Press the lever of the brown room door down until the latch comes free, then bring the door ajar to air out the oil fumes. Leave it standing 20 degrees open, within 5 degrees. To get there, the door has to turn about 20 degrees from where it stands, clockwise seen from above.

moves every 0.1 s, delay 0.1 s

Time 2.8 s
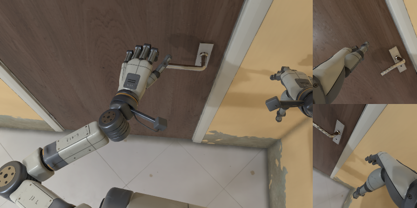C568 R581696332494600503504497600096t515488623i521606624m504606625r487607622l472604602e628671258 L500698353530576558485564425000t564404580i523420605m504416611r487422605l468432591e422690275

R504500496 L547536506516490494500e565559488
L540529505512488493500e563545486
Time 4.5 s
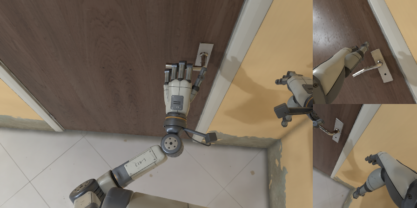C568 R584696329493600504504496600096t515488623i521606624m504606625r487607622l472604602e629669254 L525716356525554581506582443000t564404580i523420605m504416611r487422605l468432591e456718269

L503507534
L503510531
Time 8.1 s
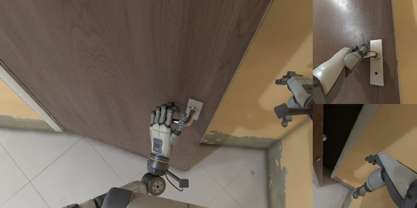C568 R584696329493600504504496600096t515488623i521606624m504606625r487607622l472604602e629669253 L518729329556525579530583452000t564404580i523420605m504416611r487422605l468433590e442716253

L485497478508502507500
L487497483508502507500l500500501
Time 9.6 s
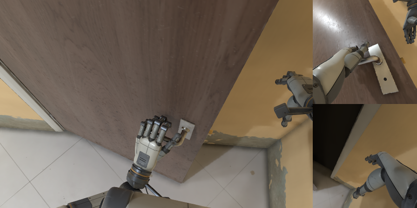C568 R584696329493600504504496600096t515488623i521606624m504606625r487607622l472604602e629669253 L510720318554524581503595469000t564404580i523420605m504416611r487422605l468432591e427706251

L490491480
L485504472
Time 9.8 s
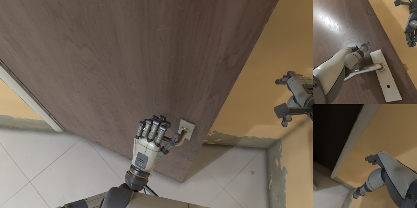C568 R584696329493600504504496600096t515488623i521606624m504606625r487607622l472604602e629669253 L508716316554524581503595469000t564404580i523420605m504416611r487422605l468432591e424704250

L483518467
L482527468
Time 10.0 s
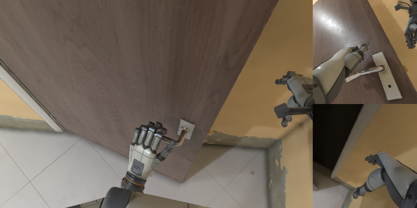C568 R584696329493600504504496600096t515488623i521606624m504606625r487607622l472604602e629669253 L505716310554524581503595469000t564404580i523420605m504416611r487422605l468431591e422701247

L483534472
L484539475
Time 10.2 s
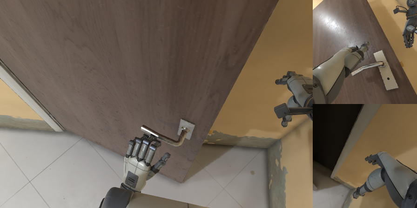C568 R584696329493600504504496600096t515488623i521606624m504606625r487607622l472604602e629669253 L501721303554524581503595469000t564404580i523420605m504416611r487422605l468431591e421700244

L486541479
L487541481
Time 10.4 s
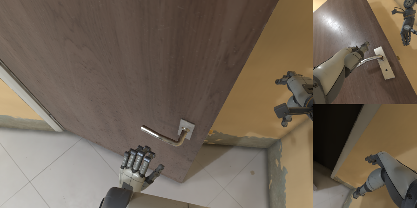C568 R584696329493600504504496600096t515488623i521606624m504606625r487607622l472604602e629669253 L497730297554524581504595470000t564404580i523420605m504416611r487422605l468431591e422701242

L490533486
L493525490
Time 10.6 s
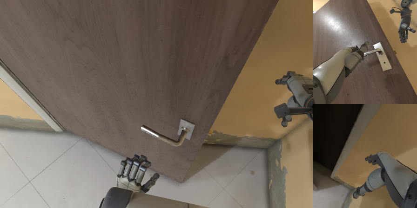C568 R584696329493600504504496600096t515488623i521606624m504606625r487607622l472604602e629669253 L494738293554523581504595470000t564404580i523420605m504416611r487422605l468431591e424704241

L497514496
hold
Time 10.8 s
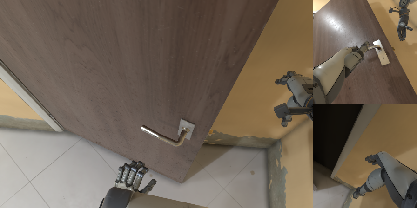C568 R584696329493600504504496600096t515488623i521606624m504606625r487607622l472604602e629669253 L493744291554523581504595470000t564404580i523420605m504416611r487422605l468431591e427706240

hold
hold
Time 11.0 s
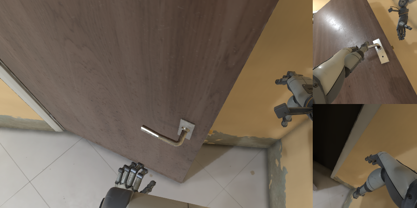C568 R584696329493600504504496600096t515488623i521606624m504606625r487607622l472604602e629669253 L493745290554524581504595470000t564404580i523420605m504416611r487422605l468431591e427706240

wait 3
L500501500
hold
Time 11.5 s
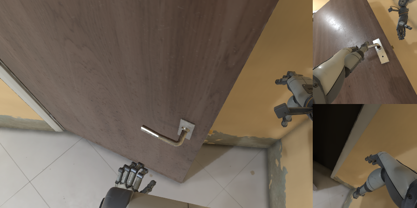C568 R584696329493600504504496600096t515488623i521606624m504606625r487607622l472604602e629669253 L493745291554524581503595470000t564404580i523420605m504416611r487422605l468431591e427706240

hold
hold
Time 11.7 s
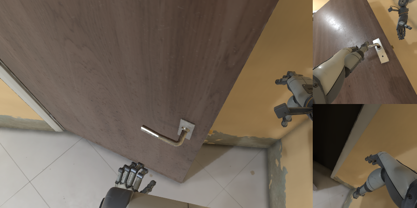C568 R584696329493600504504496600096t515488623i521606624m504606625r487607622l472604602e629669253 L493746291554524581503595469000t564404580i523420605m504416611r487422605l468431591e427706240

hold
hold
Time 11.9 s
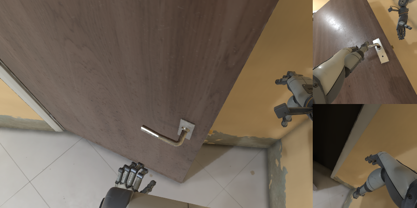C568 R584696329493600504504496600096t515488623i521606624m504606625r487607622l472604602e629669253 L493745291554524581503595470000t564404580i523420605m504416611r487422605l468431591e427706240

hold
hold
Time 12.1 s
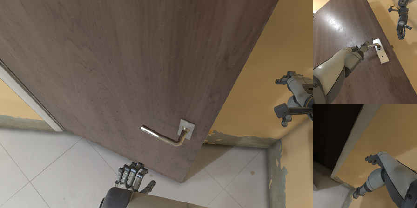C568 R584696329493600504504496600096t515488623i521606624m504606625r487607622l472604602e629669253 L493745291554524581503595470000t564404580i523420605m504416611r487422605l468431591e427706240

hold
hold
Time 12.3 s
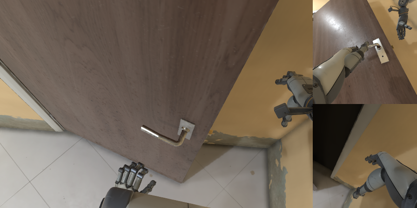C568 R584696329493600504504496600096t515488623i521606624m504606625r487607622l472604602e629669253 L493745291554524581503595470000t564404580i523420605m504416611r487422605l468431591e427706240

done
